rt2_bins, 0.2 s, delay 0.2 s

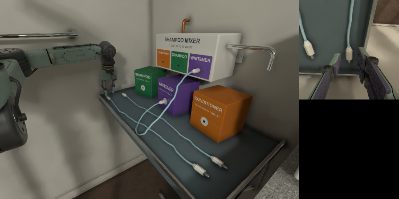R 738 285 67, 8 24 -97, -95 31 0, 33. Base. Camera 228 -376 382, 73 53 -43, 58 -82 -2

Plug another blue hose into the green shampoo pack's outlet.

0 129 132 119 128 128 130 186 128 128 128
